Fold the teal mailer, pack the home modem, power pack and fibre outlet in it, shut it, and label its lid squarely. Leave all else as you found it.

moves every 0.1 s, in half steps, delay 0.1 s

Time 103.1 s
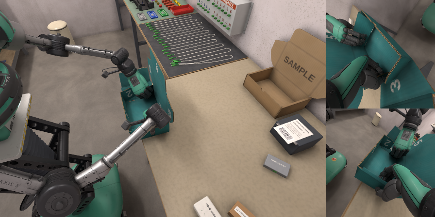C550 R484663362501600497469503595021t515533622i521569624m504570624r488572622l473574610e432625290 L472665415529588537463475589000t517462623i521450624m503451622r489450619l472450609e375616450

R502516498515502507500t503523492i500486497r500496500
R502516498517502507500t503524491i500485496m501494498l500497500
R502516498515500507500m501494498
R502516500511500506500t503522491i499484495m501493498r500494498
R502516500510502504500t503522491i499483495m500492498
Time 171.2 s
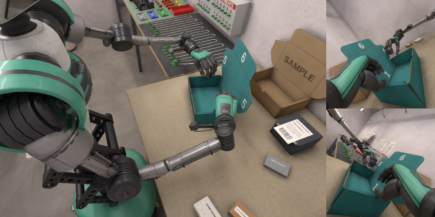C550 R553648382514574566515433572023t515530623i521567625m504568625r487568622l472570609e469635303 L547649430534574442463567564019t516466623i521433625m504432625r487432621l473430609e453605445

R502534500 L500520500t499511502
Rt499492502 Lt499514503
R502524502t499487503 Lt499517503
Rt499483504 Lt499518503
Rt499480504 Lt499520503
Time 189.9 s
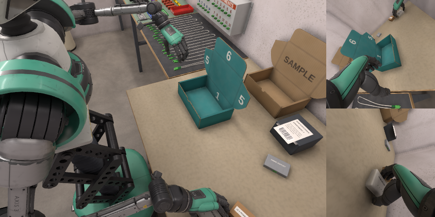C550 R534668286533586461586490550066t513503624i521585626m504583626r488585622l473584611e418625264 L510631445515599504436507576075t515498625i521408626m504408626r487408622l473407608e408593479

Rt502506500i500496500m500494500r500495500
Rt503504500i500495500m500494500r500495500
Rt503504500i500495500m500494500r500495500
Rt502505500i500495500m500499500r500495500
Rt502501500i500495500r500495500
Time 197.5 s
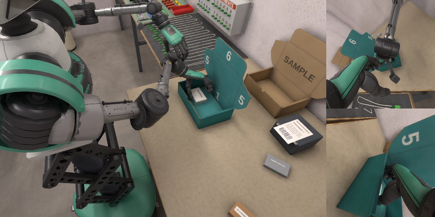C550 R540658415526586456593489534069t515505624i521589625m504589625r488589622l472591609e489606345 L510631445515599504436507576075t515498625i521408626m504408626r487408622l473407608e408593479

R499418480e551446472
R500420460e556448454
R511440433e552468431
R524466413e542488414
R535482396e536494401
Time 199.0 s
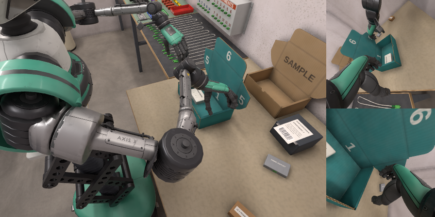C550 R553642373526586456593489534069t515505624i521589625m504589625r488589622l472591609e506595301 L510631445515599504436507576075t515498625i521408626m504408626r487408622l473407608e408593479

R500498500e489524502
Re475554504
Re464574508
R500500500e459576514
Re454574519
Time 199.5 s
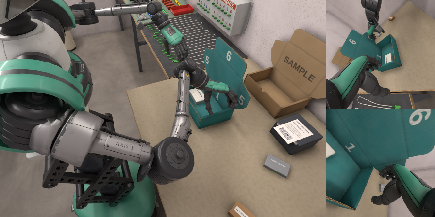C550 R553642373525586456594490534069t515505624i521589625m504589625r488589622l472591609e500608302 L510631445515599504436507576075t515498625i521408626m504408626r487408622l473407608e408593479

Re449570524
Re445566529
Re442562535
Re439558541
Re435552548
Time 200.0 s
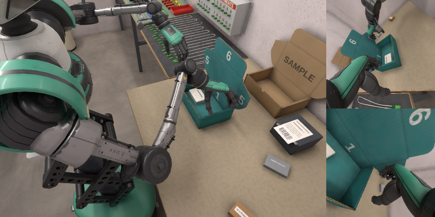C550 R553642373525586456594490534069t515505624i521589625m504589625r488589622l472591609e486625310 L510631445515599504436507576075t515498625i521408626m504408626r487408622l473407608e408593479

Re431544554
R500498500e444530546
Re472514524
hold
hold
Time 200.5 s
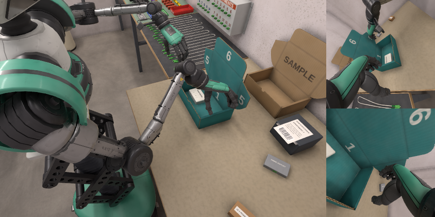C550 R553642373526586456593490534069t515505624i521589625m504589625r488589622l472591609e475631318 L510631445515599504436507576075t515498625i521408626m504408626r487408622l473407608e408593479

R506500479502496500500t500498500i500502500m500501500r500502500l500502499e509498471
R511498455504492503500e514498439
R517500422507488505500t500499500e506502414
R521500398509484506500m500501500
R521500384511482506500
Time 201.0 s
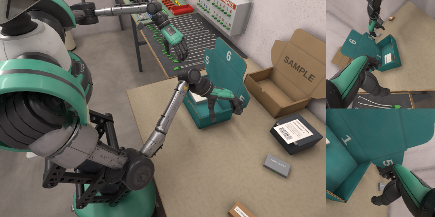C550 R557642356527589463590490542072t515503624i521590625m504590625r488591622l473589609e476632303 L510631445515599504436507576075t515498625i521408626m504408626r487408622l473407608e408593479

R517498383509482506500
R513500385509484506500
R509502384507484505500
R507504384507484505500
R507504382507486505500
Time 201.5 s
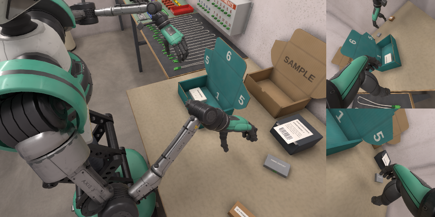C550 R559642330528592473584491554072t515503624i521590625m504590625r488591622l473589609e467629277 L510631445515599504436507576075t515498625i521408626m504408626r487408622l473407608e408593479

R505504381509486506500
R503506383509486506500
R503508385507486505500
R503510385507486505500
R502516389507486505500e465478464
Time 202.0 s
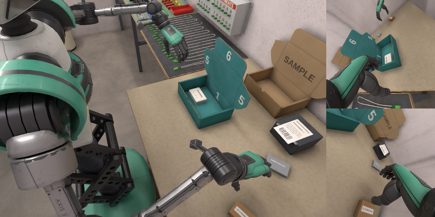C550 R561644300526595483576490564072t515503624i521590625m504590625r488591622l473589609e456621259 L510631445515599504436507576075t515498625i521408626m504408626r487408622l473407608e408593479

R500522401505488505500
R498528435504492503500
R499530469
R499524492
hold
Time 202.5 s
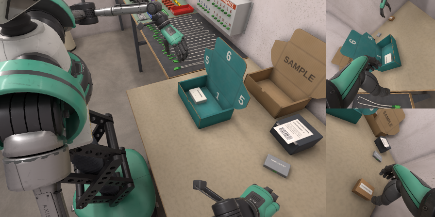C550 R561650285525596488572489568072t515503624i521590625m504590625r488591622l473589609e452619256 L510631445515599504436507576075t515498625i521408626m504408626r487408622l473407608e408593479

R500500502
hold
hold
hold
R501522496
R502546490500502500500
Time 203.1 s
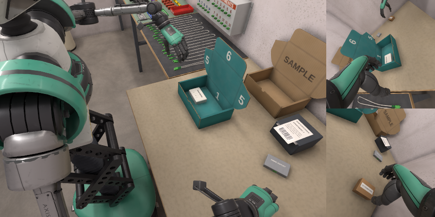C550 R561651285525596488573489568072t515503624i521590625m504590625r488591622l473589609e452619256 L510631445515599504436507576075t515498625i521408626m504408626r487408622l473407608e408593479

R500562490
R501564494
R500558498
R500548500
R498526502
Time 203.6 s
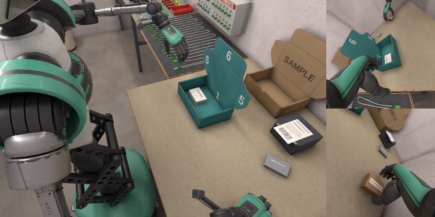C550 R561665284525596488573489567072t515503624i521590625m504590625r488591622l473589609e450623259 L510631445515599504436507576075t515498625i521408626m504408626r487408622l473407608e408593479

R498510502
hold
Rt502504500i500497500m500497500r500498500l499499500
Rt502506500i500495500m500495500r500496500l499496500
Ri500495500m500495500r500496500l499497500
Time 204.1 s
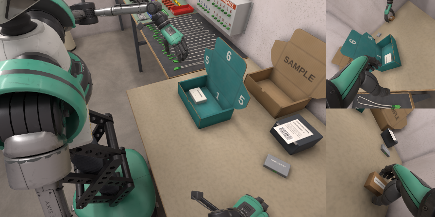C550 R561667284525596487573490567068t514504624i521588625m504588625r488589622l473585610e450623259 L510631445515599504436507576075t515498625i521408626m504408626r487408622l473407608e408593479

Rt501506500i500495500m500495500r500496500l500501499
R502502500t501507500i500495500m500495500r500495500
Ri500495500m500495500
Rt502507501i500495500m500495500r500495500l499508498
Rt502506501i500495500m500495500r500495500
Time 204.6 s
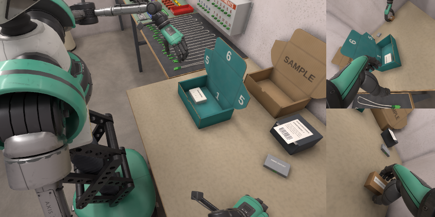C550 R561667284525596487573490567056t513508624i521580625m504580625r488582622l474584611e450623259 L510631445515599504436507576075t515498625i521408626m504408626r487408622l473407608e408593479

Ri500495500m500495500r500495500
Ri500495500m500495500r500495500
Rt501505500i500495500m500495500r500495500
Ri500495500m500495500r500495500
Ri500495500m500495500r500495500
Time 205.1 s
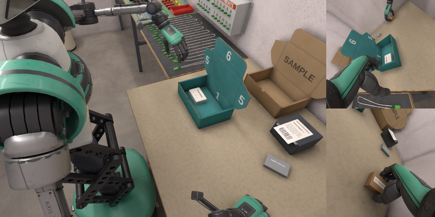C550 R561667284525596487573490567047t513511625i521573625m504573625r488575622l473590609e450623259 L510631445515599504436507576075t515498625i521408626m504408626r487408622l473407608e408593479

Rt502500500i500495500m500500499r500494500
Rt502504500i500499500m500500499r500494500
Rt502510499i500497499m500499499r500498499
Rt502516499i500495499m500497500r500498499
hold
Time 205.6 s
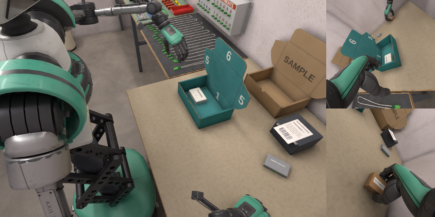C550 R561667284525596487573490567044t514511624i521570626m504571625r488571622l473590609e450623259 L510631445515599504436507576075t515498625i521408626m504408626r487408622l473407608e408593479

Rt502516499i499493499m500496500r500498500
Rm500495499
hold
Ri500493498
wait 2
R500500500
R500484500
R500462500
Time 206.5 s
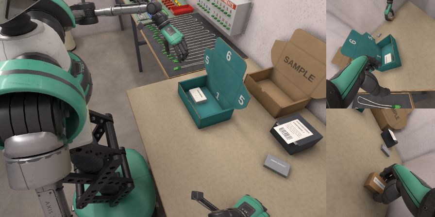C550 R561666284525596487573490567043t515512625i521570625m504570625r488570622l473590609e450623259 L510631445515599504436507576075t515498625i521408626m504408626r487408622l473407608e408593479

R502430498t499515498r500497499
R500412500
R500414500
R498432500
R500462500
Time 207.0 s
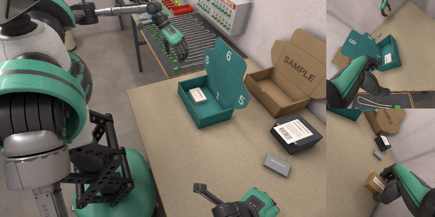C550 R561648284525596488573489567043t515512625i521570625m504570625r487570622l473590609e452618255 L510631445515599504436507576075t515498625i521408626m504408626r487408622l473407608e408593479

R500486500
hold
hold
R502494523500502500500t498515498r500498500
R504490547500506500500
R506486576500510500500
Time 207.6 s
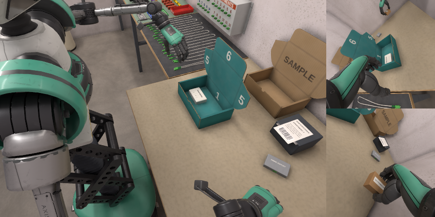C550 R561646287525596488574489567043t514512625i521570625m504570625r487571622l473590609e454618255 L510631445515599504436507576075t515498625i521408626m504408626r487408622l473407608e408593479

R505486596500512500500
R503486608500512500500e538524541
R502488612500512500500
R500488613500514500500
R496490613500514500500
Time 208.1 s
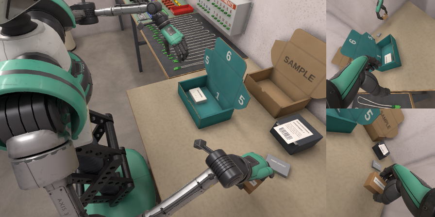C550 R562643315523596484582490557043t513512624i521570625m504570625r487571622l473590609e464624266 L510631445515599504436507576075t515498625i521408626m504408626r487408622l473407608e408593479

R492492614502514498500
R490492614502512498500
R488494613500512500500
R486496613500512500500
R482498613500512500500
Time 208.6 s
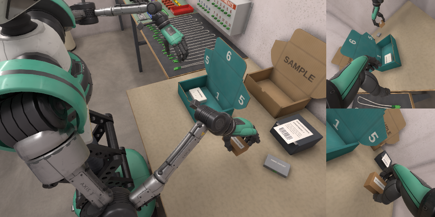C550 R559642343521596482588490547043t513512624i521570625m504570625r487571622l473590609e473629285 L510631445515599504436507576075t515498625i521408626m504408626r487408622l473407608e408593479

R478498610500514500500
R476500612500514500500
R472502613502514500500
R470508613502512500500e517494582
R472514611500508500500e532480562
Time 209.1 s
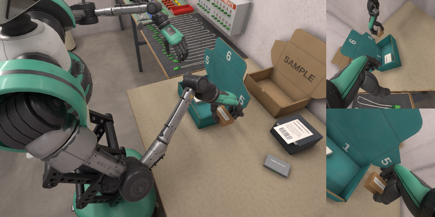C550 R553642369519596480593490537043t513512624i521570625m504570625r487571622l473590609e477631308 L510631445515599504436507576075t515498625i521408626m504408626r487408622l473407608e408593479

R477526604e544468544
R483540590500502498500e534472538
R488558559e510490526
R491572531502500500500e490506513
R494576511
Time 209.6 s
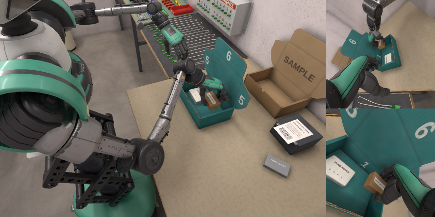C550 R548654391519596479594489533043t513512624i521570625m504570625r487571622l473590609e483627316 L510631445515599504436507576075t515498625i521408626m504408626r487408622l473407608e408593479

R497568504
R500552500
R498538500t499511499i500495499m500496499
R498520498t500504500i500498500m500499500r500499500
R500506500500500500500t500499500i500501500m500501500r500501500
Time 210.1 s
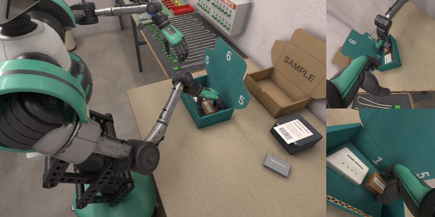C550 R548667392518596479594489534043t513512624i521570625m504570625r487571622l473590609e480629316 L510631445515599504436507576075t515498625i521408626m504408626r487408622l473407608e408593479

Rt500499500i500501500m500502500r500502500l500501499
R500498500t500499500i500502500m500502500r500502500l500502499
Rt500498500i500503500m500502500r500503500l500504499
Rt500495500i500507500m500507500r500507500l500506498
Rt501495500i500511500m500511500r500507500l500504498
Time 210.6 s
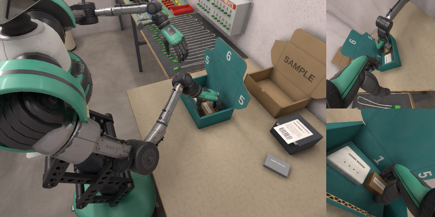C550 R548667392518596479594489534049t513509625i521574625m504573625r487574622l473592608e480629316 L510631445515599504436507576075t515498625i521408626m504408626r487408622l473407608e408593479

Rt501499500r500509499l500503499
Rt501502500l500501500
Rt501504500l500499500
Rl500497501
Rl500497501
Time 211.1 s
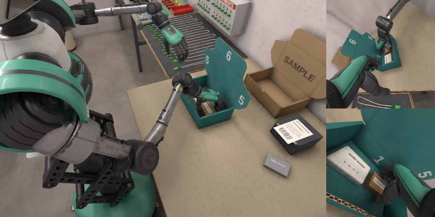C550 R548667392518596479594489534059t515509625i521584625m504584625r487584621l473593608e480629316 L510631445515599504436507576075t515498625i521408626m504408626r487408622l473407608e408593479

Rl500497501
R500496500l500497501
R500480500l500496501
R500462500l500496501
R500442500
R499430496
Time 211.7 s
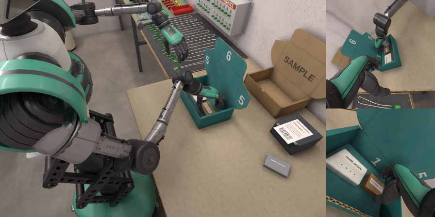C550 R548658392519596479594489534059t515509625i521584625m504584625r487584621l473587609e481628317 L510631445515599504436507576075t515498625i521408626m504408626r487408622l473407608e408593479

R497418481e527482484
R500418464e529480468
R512436437
R524458415t500497500i500503500m500504500r500503500l500503500
R532480402500502502500t500491500i500509500m500509500r500509500l500508498
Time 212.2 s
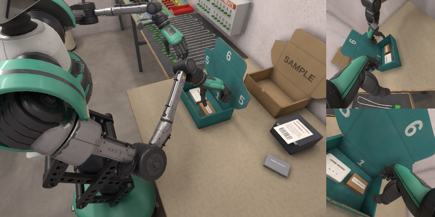C550 R551642378519596479594489534063t515508625i521586626m504586625r487586621l472589609e486625307 L510631445515599504436507576075t515498625i521408626m504408626r487408622l473407608e408593479

R532490400502508500500t500486500i500514500m500514500r500513500l500511496
R527498409506524501500t500484499i500516499m500516500r500515500l500510496
R519504418512540502500t500487498i500513499m500514500r500514500l500508496
R527508423514548502500i500507499l500507496
R541508422512548500500e497500483
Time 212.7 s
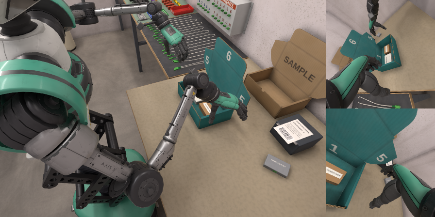C550 R558643356512598483599489505096t515489623i521605624m504606626r487607622l473601604e483626295 L510631445515599504436507576075t515498625i521408626m504408626r487408622l473407608e408593479

R559506426512544500500l499504498
R570504432512540500500
R576504442510536502500
R582504446508534501500
R585504451508534499500
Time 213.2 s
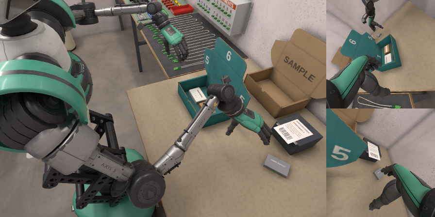C550 R577644340506599490595491471096t515488623i521605624m504607626r487607622l472605602e487623297 L510631445515599504436507576075t515498625i521408626m504408626r487408622l473407608e408593479

R585504453508532499500
R586506457508530499500
R586508457508530499500
R581514465508526499500
R570518471506520499500
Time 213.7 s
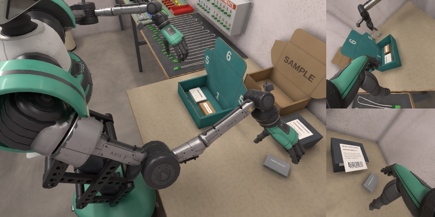C550 R598647329503600497584495447096t515488623i521605624m504607626r487607622l472605602e497612307 L510631445515599504436507576075t515498625i521408626m504408626r487408622l473407608e408593479

R543524483503512496500
R517526493501506496500
R502518498
hold
R500500500
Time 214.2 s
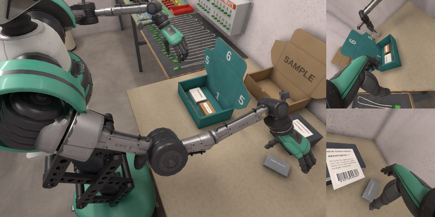C550 R602651328505600497582495443096t515488623i521605624m504607626r487607622l472605602e500608310 L510631445515599504436507576075t515498625i521408626m504408626r487408622l473407608e408593479

hold
hold
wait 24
R498520489500502500500
R495542481
R495562481500502502500
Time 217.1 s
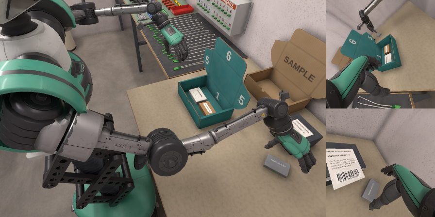C550 R601654327504600497582495443096t515488623i521605624m504607626r487607622l472605602e499610309 L510631445515599504436507576075t515498625i521408626m504408626r487408622l473407608e408593479

R498564489500502500500
R498560498
R500548500
R500526502
hold
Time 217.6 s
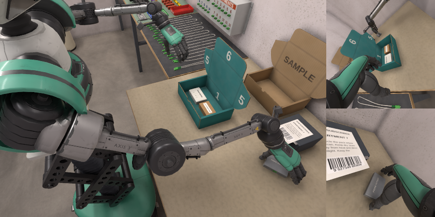C550 R601669325504600497581495442096t515488623i521605624m504607626r487607622l472605602e499610312 L510631445515599504436507576075t515498625i521408626m504408626r487408622l473407608e408593479

R500500500
Rt501508502i500497501m500497500r500497500l500498501
Rt501510502i500495501m500495500r500495500l500496502
Rr500495500
Rt500507501i500495500m500496500r500495500l500499501
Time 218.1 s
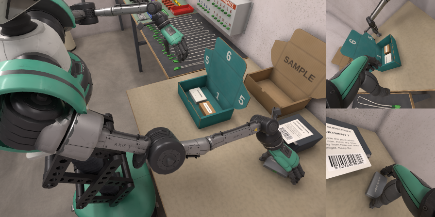C550 R601669325504600497581495442092t515494624i521600626m504602625r487602622l472601604e499610312 L510631445515599504436507576075t515498625i521408626m504408626r487408622l473407608e408593479

Rt500506500i500495500m500496500r500495500
Ri500495500m500495500r500495500
Rt500506500i500495500m500495500r500495500l501498501
Rt500508501i500496500m500495500r500495500l501497502
Ri500496500m500495500r500495500
Rt500508501i500496500m500495500r500495500l500496502
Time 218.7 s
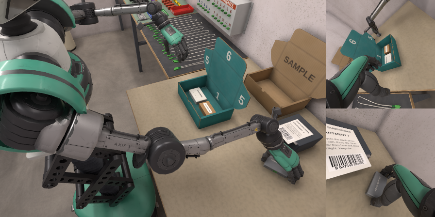C550 R601668325504600497581495442080t515498624i521592625m504594625r487593622l473598605e499610312 L510631445515599504436507576075t515498625i521408626m504408626r487408622l473407608e408593479

Rt500502500i500501500m500495500r500495500l500495502
Ri500501500m500495500r500495500l500495502
Rt500505501i500498500m501500500r501500500l500493502
Rt500512501i500495500m501500500r500499500
Rt500517501i500492500m500499499
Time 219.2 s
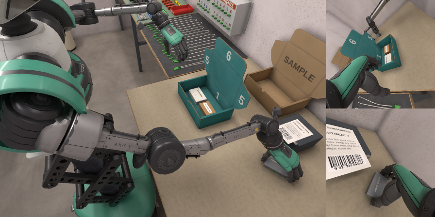C550 R601668325504600497581495442076t515499624i521590625m504591625r487589622l473588609e499610312 L510631445515599504436507576075t515498625i521408626m504408626r487408622l473407608e408593479

Rm500497500
Rt501516501m500496500
Rl500499500
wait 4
R500500498
R500486498
R500464498
R500432498
